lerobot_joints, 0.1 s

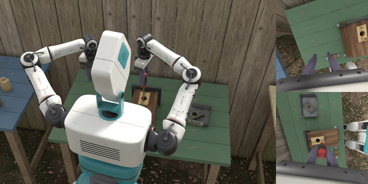R joints 113 11 -93 74 -68 97 -17, 483 -20 303, 1 1 -100, -99 16 -1, 29. L joints 118 50 -104 101 -72 94 50, 450 249 257, 0 0 -100, 0 -100 0, 46. Torso joints 330. Base. Camera -804 -384 1489, 69 21 -69, 30 -95 0
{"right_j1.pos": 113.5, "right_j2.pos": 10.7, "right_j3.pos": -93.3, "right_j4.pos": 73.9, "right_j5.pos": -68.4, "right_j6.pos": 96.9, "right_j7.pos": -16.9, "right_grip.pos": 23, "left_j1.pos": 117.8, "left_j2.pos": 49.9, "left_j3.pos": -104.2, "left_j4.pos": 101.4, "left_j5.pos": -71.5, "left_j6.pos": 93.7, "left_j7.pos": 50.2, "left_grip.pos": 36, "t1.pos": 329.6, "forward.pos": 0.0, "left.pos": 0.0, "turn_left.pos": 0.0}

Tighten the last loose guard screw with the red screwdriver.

{"right_j1.pos": 112.8, "right_j2.pos": 6.0, "right_j3.pos": -93.7, "right_j4.pos": 62.1, "right_j5.pos": -69.5, "right_j6.pos": 98.9, "right_j7.pos": -23.8, "right_grip.pos": 0, "left_j1.pos": 117.7, "left_j2.pos": 49.9, "left_j3.pos": -104.2, "left_j4.pos": 101.4, "left_j5.pos": -71.6, "left_j6.pos": 93.7, "left_j7.pos": 50.1, "left_grip.pos": 36, "t1.pos": 329.7, "forward.pos": 0.0, "left.pos": 0.0, "turn_left.pos": 0.0}
